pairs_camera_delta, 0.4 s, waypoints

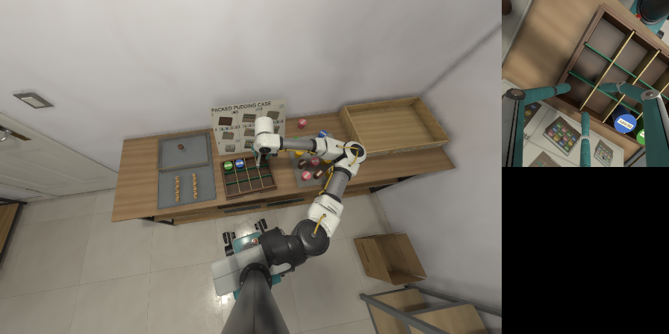R 54 -42 972, 0 39 92, -97 23 -10, 59, tips 0 -36 199, 31 18 199, -31 18 199. Base. Camera 980, 0 -39 -92

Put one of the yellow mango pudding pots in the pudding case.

position x=+167 y=-9 z=+3 rotation rx=-0.1 ry=+0.6 rz=+0.7 grip=+1 thumb thumb_x=+0 thumb_y=+0 thumb_z=+0 index index_x=+0 index_y=+0 index_z=+0 middle middle_x=+0 middle_y=+0 middle_z=+0 | base forward=+0 left=+0 turn_left=+0.0
